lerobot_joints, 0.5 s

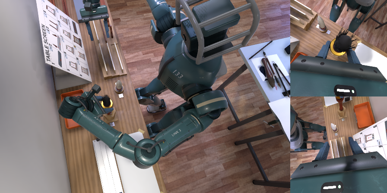R joints 142 70 -121 108 -38 80 -53, 380 -232 274, -1 62 -79, 100 0 -2, 61. L joints 101 21 -96 72 -43 104 -106, 424 61 182, -59 -18 -79, -30 95 0, 51. Torso joints 302. Base. Camera 423 352 986, -20 -32 -92, -95 30 10
{"right_j1.pos": 141.7, "right_j2.pos": 69.9, "right_j3.pos": -121.1, "right_j4.pos": 107.9, "right_j5.pos": -37.9, "right_j6.pos": 79.9, "right_j7.pos": -53.2, "right_grip.pos": 56, "left_j1.pos": 101.3, "left_j2.pos": 20.6, "left_j3.pos": -95.8, "left_j4.pos": 71.9, "left_j5.pos": -43.3, "left_j6.pos": 104.4, "left_j7.pos": -106.2, "left_grip.pos": 46, "t1.pos": 302.2, "forward.pos": 0.0, "left.pos": 0.0, "turn_left.pos": 0.0}

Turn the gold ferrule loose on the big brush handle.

{"right_j1.pos": 141.5, "right_j2.pos": 69.9, "right_j3.pos": -121.2, "right_j4.pos": 108.0, "right_j5.pos": -38.1, "right_j6.pos": 79.8, "right_j7.pos": -53.4, "right_grip.pos": 56, "left_j1.pos": 106.6, "left_j2.pos": 41.2, "left_j3.pos": -99.7, "left_j4.pos": 98.9, "left_j5.pos": -45.7, "left_j6.pos": 68.7, "left_j7.pos": -60.7, "left_grip.pos": 38, "t1.pos": 303.5, "forward.pos": 0.0, "left.pos": 0.0, "turn_left.pos": 0.0}
